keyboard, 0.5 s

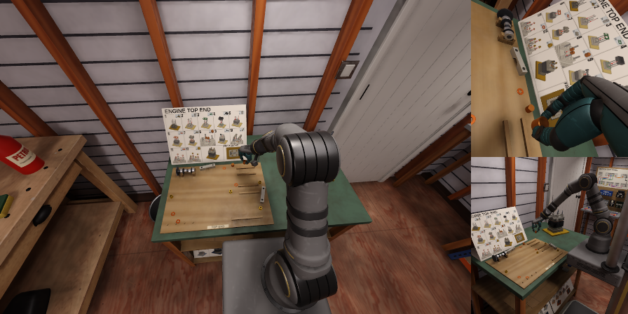R 43 609 498, 0 100 0, -72 0 69, 5, tips 13 27 104, 13 51 105, 5 38 53. Base. Camera 745, 0 76 65, 100 0 0

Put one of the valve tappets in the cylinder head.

> d125 r50 w26 e20 x5
